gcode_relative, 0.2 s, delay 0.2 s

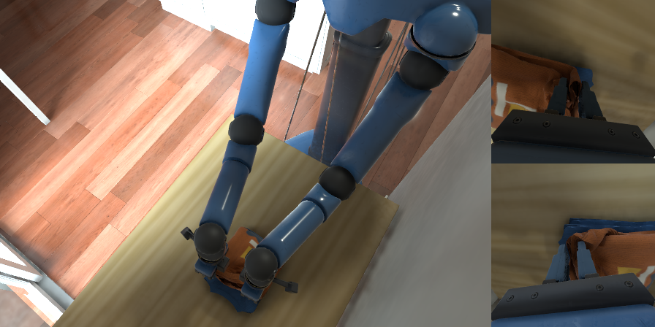R 738 -16 103, 16 0 -99, -98 -10 -16, 19. L 720 117 96, 16 0 -99, 98 10 16, 24. Base. Camera 820 211 1135, -36 -29 -89, -55 83 -5

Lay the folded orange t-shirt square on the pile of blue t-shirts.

T1 G91 G1 X5.9 Y0.4 Z2.2 A0.3 B-1.9 C-0.1 S50.6
T2 G91 G1 X6.4 Y0.7 Z2.4 A0.2 B-1.3 C0.1 S50.4
